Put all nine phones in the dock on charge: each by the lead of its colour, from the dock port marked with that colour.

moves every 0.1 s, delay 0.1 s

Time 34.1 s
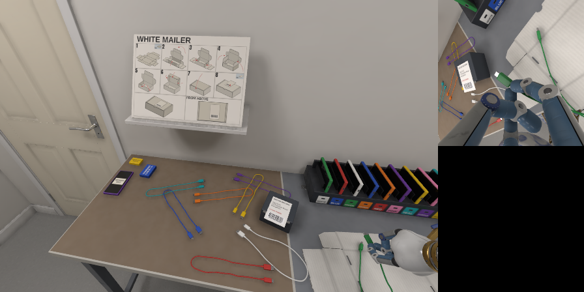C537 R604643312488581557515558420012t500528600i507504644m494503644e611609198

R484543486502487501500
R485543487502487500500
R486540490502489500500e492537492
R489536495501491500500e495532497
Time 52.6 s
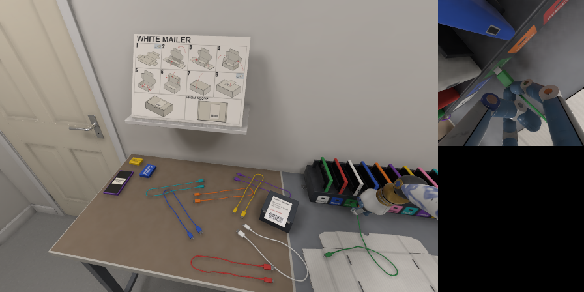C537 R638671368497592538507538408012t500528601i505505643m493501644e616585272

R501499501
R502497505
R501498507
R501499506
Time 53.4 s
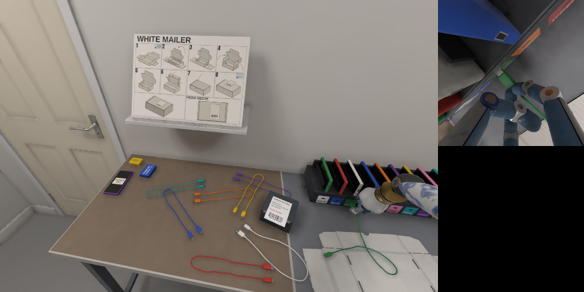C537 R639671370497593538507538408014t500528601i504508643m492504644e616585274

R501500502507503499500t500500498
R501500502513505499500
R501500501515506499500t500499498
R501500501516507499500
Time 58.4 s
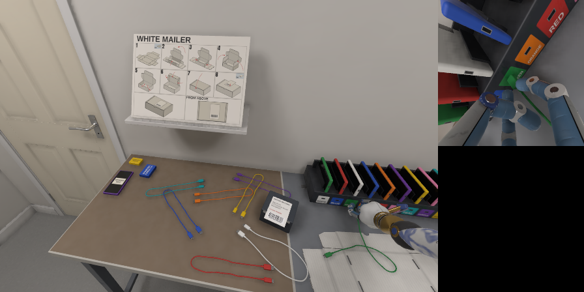C537 R639665368514557581491582443023t500528602i512510645m485499647e614575257

R498489490m502508500
R498494494t500500499i501498501
hold
hold
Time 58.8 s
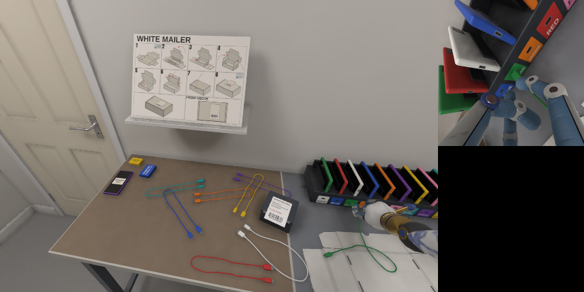C537 R638661365514557581491582443023t500528601i514508646m487507647e613573254

Rm500501500
R501500500t500500501
R507501499499501501500
R522503497498505502500
R542505493496510503500
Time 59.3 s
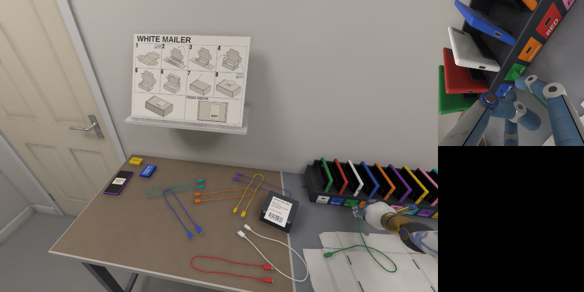C537 R642662364515559579488581442023t500528602i514508646m487508647e614575253

R563507486494516505500
R581510475493522506500
R593511462492527506500e511519500
R598510449491531506500e512522500
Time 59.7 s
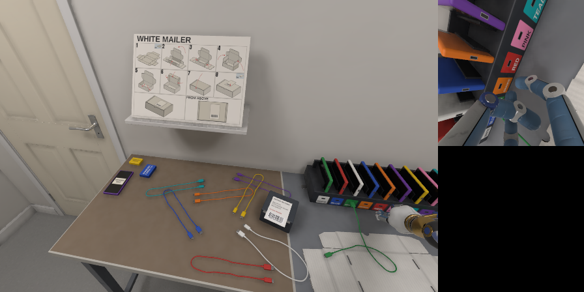C537 R670666356529567569468574441023t500528602i513508646m487508647e619583252

R597509436491535505500e510521502
R589507428492536504500e508519504
R574504428493534503500e506516505
R556501435494530501500e505513505
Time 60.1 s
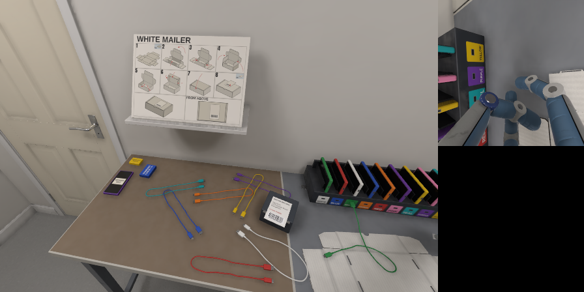C537 R710670328549577541436564457023t500528602i513508646m487508647e623593251

R537500451496522500500
R521499471497513499500
R508499489498506499500
hold
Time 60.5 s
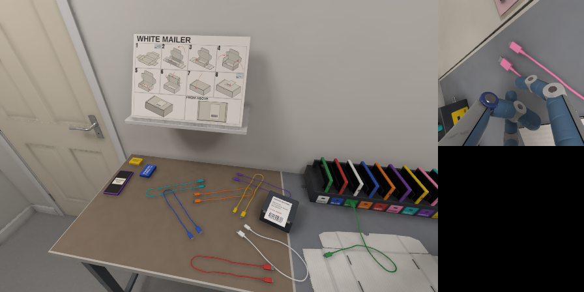C537 R724670310557579522426561472023t500528602i513508646m487508647e624596252

hold
hold
R505502502500498500500
R511506504500497501500
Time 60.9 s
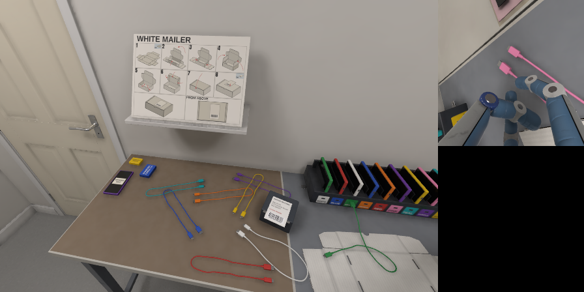C537 R724670310558579522426562472023t500528602i513508646m487508647e624597253

R515511505499497501500
R515513505499497501500
R510511504
R504510501500499500500
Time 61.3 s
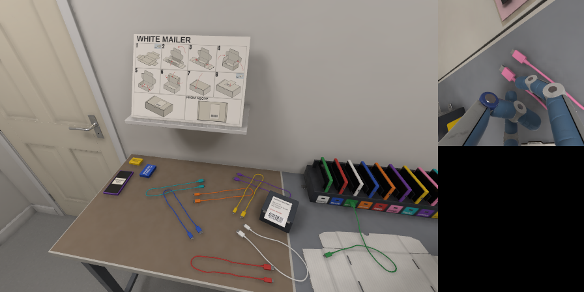C537 R730675312555580523426560468023t500528602i513508646m487508647e627608257

R502509501
R503508501
R502505501
R501503500
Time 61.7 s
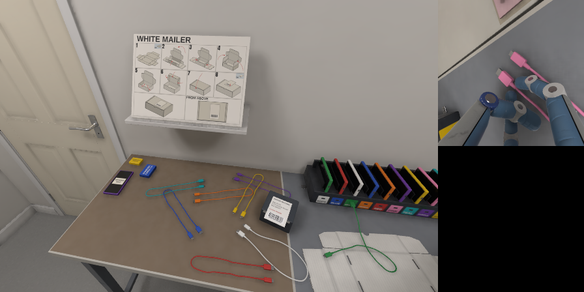C537 R731678313555580524427560468022t500528602i513507646m487507646e627611259

Ri500502501m498502500
Ri501503502m498504501
Ri501504502m497506501
R501499501t500500499i503506503m497507502
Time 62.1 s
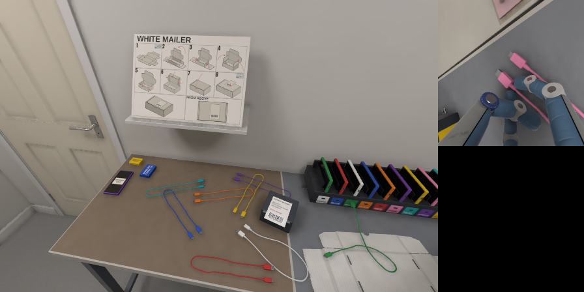C537 R731678313555580524427560468022t500528602i512506646m487507646e627612259

R503498502i504507503m497508503
R503501501t500500501i505507503
R501504501
Rt500500498i501497499m500495500
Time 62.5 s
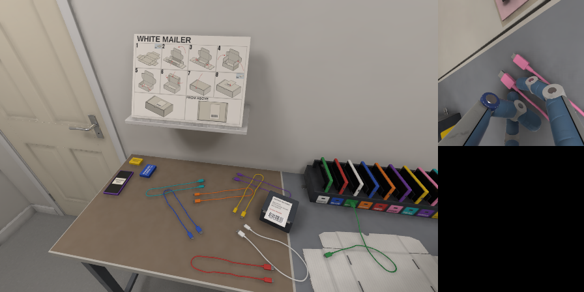C537 R732677313555580524427560468025t500528602i513510647m487511647e627613260

Ri502494498m500493499
Ri502493498m500491499
R500502500i502496498
Ri500501500m500499500
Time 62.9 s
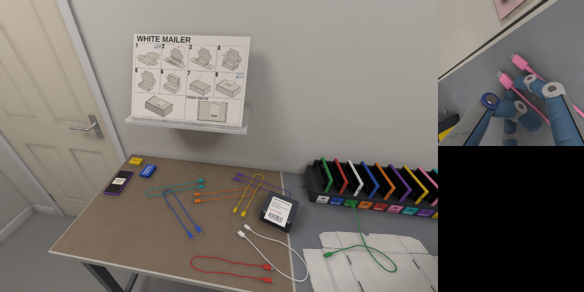C537 R732679313555580524427560468022t500528600i514504645m487503646e627613260

R500500500t500500501i499504501m500504500
Rt500500502i499504502m500506501
Rt500500501i499504502
Rt500499498i499506502m499506501
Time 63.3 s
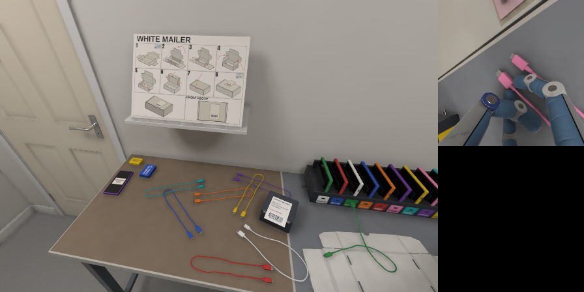C537 R732679313555580524427560468021t500528601i514505646m487505646e627613261

R500500500i498509502m499508501
Ri499510502m498509502
Ri500510502m498508502
Ri502509502m497506502
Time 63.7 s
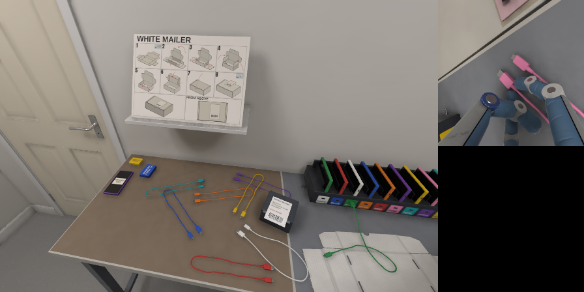C537 R732678313555580524427560468022t500527599i512509647m487509646e627613261

Ri503507501m496504502
Rt500501501i489494494m509494496
Rt500501502i489493494m509493496
Ri491493495m508495497
Rt500501502i495497497
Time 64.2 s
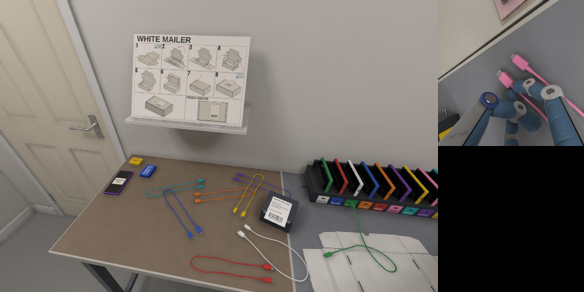C537 R732679313555580524427560468014t500528600i505505643m492505644e627613261

Ri494498497m505499498
Rt500499498i493498496m505499498
Rt500499498i492497495m506498497
Rt500499498
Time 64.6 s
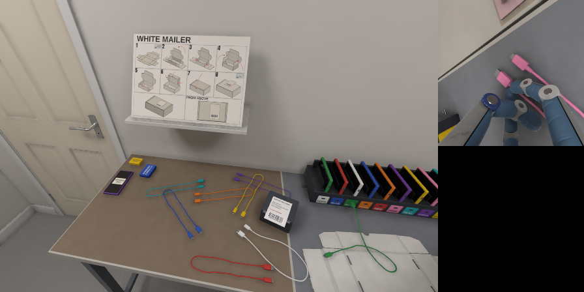C537 R732679313555580524427560468012t500528600i505504643m492503644e627613261

Ri492497495
hold
hold
Rt500501502i504502501m496502500
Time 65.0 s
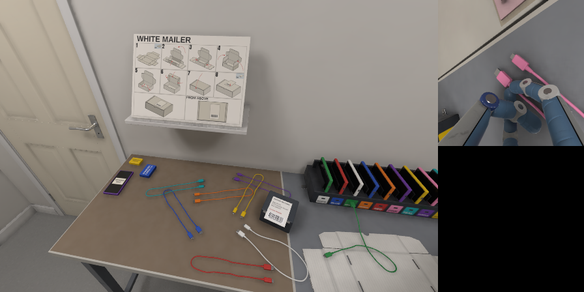C537 R732679313555580524427560468011t500527599i505503643m493503644e627613261

Ri505503500m495503500
hold
Rt500499498i507504501m494504501
Rt500499498i505503503m497503502
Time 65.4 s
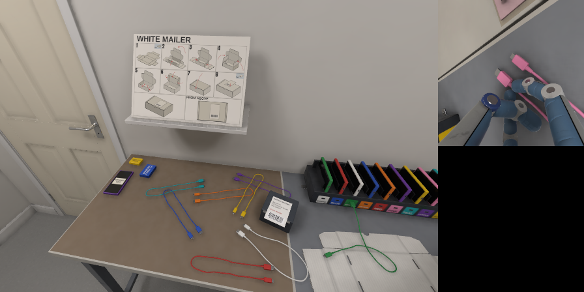C537 R732679313555580524427560468018t500528601i509506643m488505644e627613261

Rt500499498i503502503
Ri501500502m500501502
Ri500500502m501501502
Rt500500501m503501502
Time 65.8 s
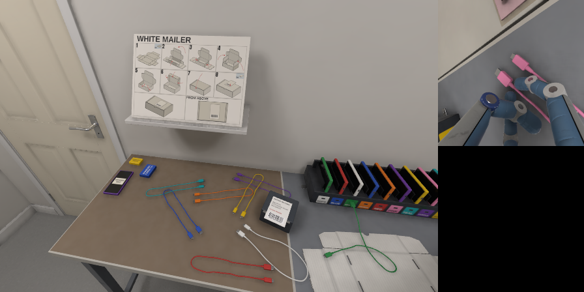C537 R732678313555580524427560468022t500527598i513507646m487507646e627613261

Ri501500502
Rt500501502i502501502m502503501
Rt500501502i503502502m499504501
R500501500t500501502i504503501m497505500
R500499500i505504500m496505499
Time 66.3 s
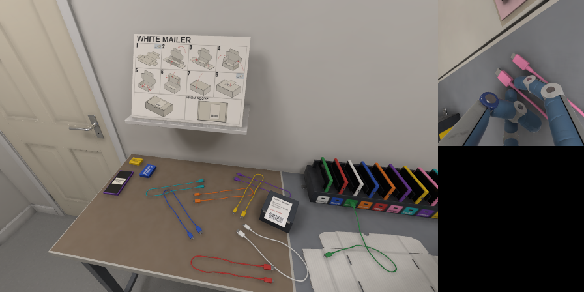C537 R732678313555580524427560468021t500528601i513507647m489507647e627613261

R499494500
R497487499t500499498i499500499m499499500
R493481497
R486481495501500499500t500499498i497498500
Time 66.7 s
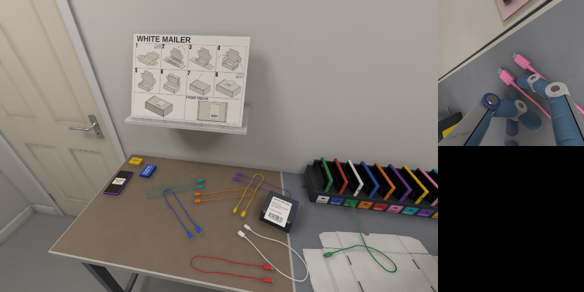C537 R731675313555580524427560468026t500528601i515509647m486510646e627608258

R480485492
R482494492
R488500495500500500500t500500501
R494502498
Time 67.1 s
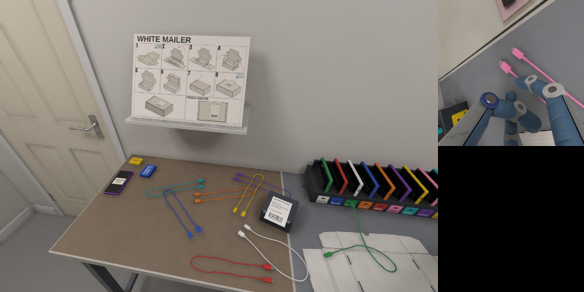C537 R724670310556579524427561469023t500527599i513508647m487508646e625597250

Rt500501502
Rt500501503
Rt500501502
R501500501
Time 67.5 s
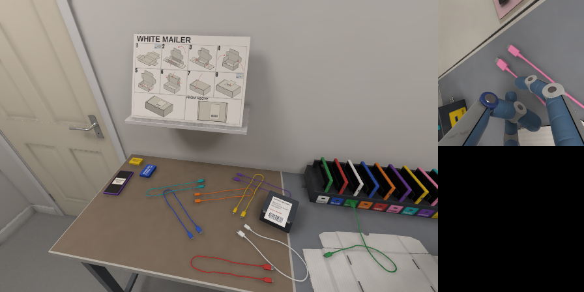C537 R723670310556579524427561469023t500528602i513508647m487508646e624596250

R507502503500499500500
R513505505
R518509508
R520511509500500501500
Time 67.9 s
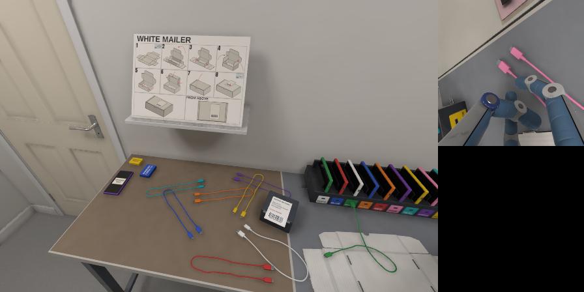C537 R727672311556579525427561468024t500529603i513508647m487508646e626604254

R514513506
R506512502
R503509500
R504508501
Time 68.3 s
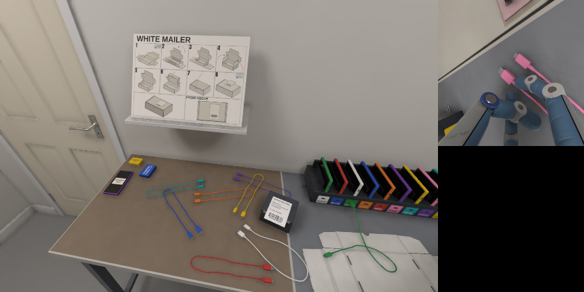C537 R732677313555580525427560468024t500529602i513508647m487508646e627613260

R502506502
Rm500500501
Ri501504501m499502502
Ri502506502m498503503
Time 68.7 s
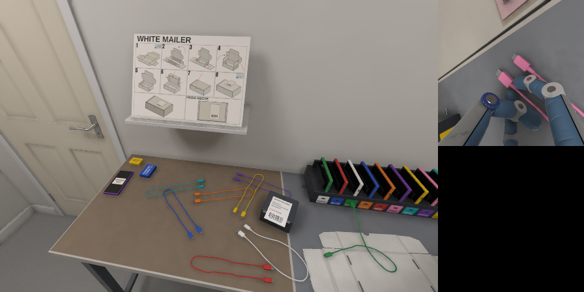C537 R733678314555580525427560468022t500529602i513506646m488506646e627614261

R501501500i502507502m497505503
R502500500i502509502m496506503
R503499501t500499498m495507502
R503501501i504507502m494506502
